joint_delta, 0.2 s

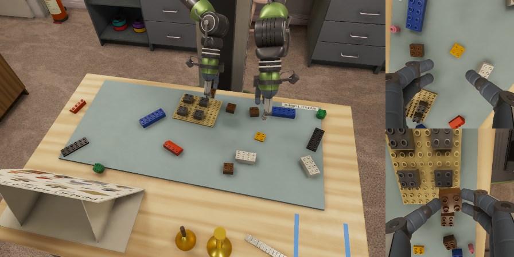R joints -51 -4 79 -38 -55 -111, 361 40 83, -1 0 -100, -100 1 1, 25, tips 0 -20 144, 12 22 146, -12 22 146. L joints -2 -10 95 -14 -47 -159, 460 230 142, 0 0 -100, 97 24 0, 46, tips 0 32 145, 12 -31 147, -12 -31 147. Torso joints 805. Base. Camera 1065 198 816, -57 -20 -80, -24 97 -6

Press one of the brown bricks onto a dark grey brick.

R529495483479505532485t500531484i500474489m500473489 L500500500500500500499t500500500i500500500m500500500 B500500500
